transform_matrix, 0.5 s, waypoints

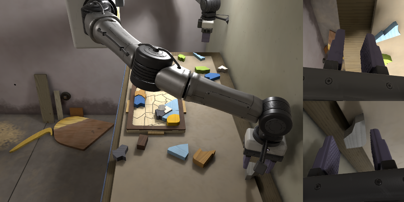R 515 -699 71, 0 0 -100, -95 30 0, 48. L 523 85 95, 0 0 -100, -23 -97 0, 27. Base. Camera 207 -1161 653, 2 79 -61, 100 -3 0
right matrix: -0.299 -0.954 -0.003 0.515 -0.954 0.299 0.001 -0.699 0.000 0.003 -1.000 0.071; gripper: 0.048
left matrix: 0.973 -0.230 -0.004 0.523 -0.230 -0.973 -0.001 0.085 -0.004 0.001 -1.000 0.095; gripper: 0.027
base: 0.000 0.000 0.000

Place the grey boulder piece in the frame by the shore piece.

right matrix: -0.321 -0.947 -0.004 0.513 -0.947 0.321 0.001 -0.704 0.001 0.004 -1.000 0.049
left matrix: 0.973 -0.230 -0.004 0.523 -0.230 -0.973 -0.001 0.085 -0.004 0.001 -1.000 0.094
